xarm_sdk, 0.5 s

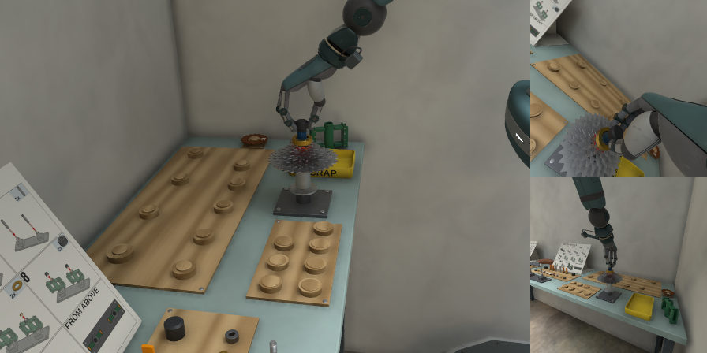R 527 1 174, 0 0 -100, 100 -4 0, 15, tips 10 32 123, 24 61 124, 5 63 124. Base. Camera 367 951 533, 22 -87 -44, -97 -22 -5
arm.set_servo_cartesian([526.9, 0.7, 173.9, -180.0, -0.2, 87.9])
arm.set_gripper_position(133)
arm.move_thumb(9.5, 32.0, 123.2)
arm.move_index(24.4, 61.3, 124.2)
arm.move_middle(5.3, 62.9, 124.0)
base.move(0.0, 0.0, 0.0)

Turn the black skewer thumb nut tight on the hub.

arm.set_servo_cartesian([527.2, -4.0, 174.4, -180.0, -19.5, 62.0])
arm.set_gripper_position(1)
arm.move_thumb(22.1, 57.0, 113.7)
arm.move_index(21.9, 52.2, 120.8)
arm.move_middle(5.3, 53.8, 120.1)
